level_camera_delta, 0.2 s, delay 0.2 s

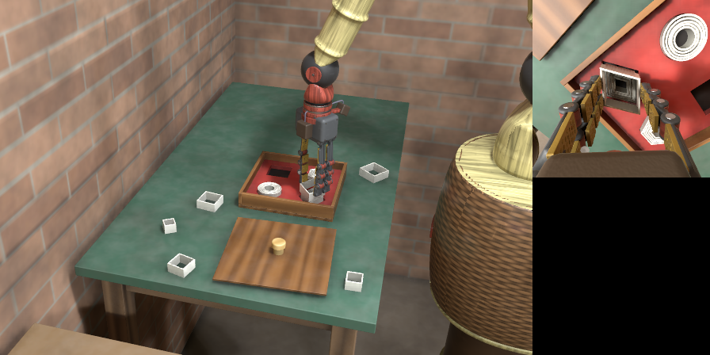R 128 733 1271, 0 100 0, -64 0 77, 49. Base. Camera 1601, 1 50 87, 100 -2 0

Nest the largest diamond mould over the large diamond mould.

R500509500500500500496 B500500500
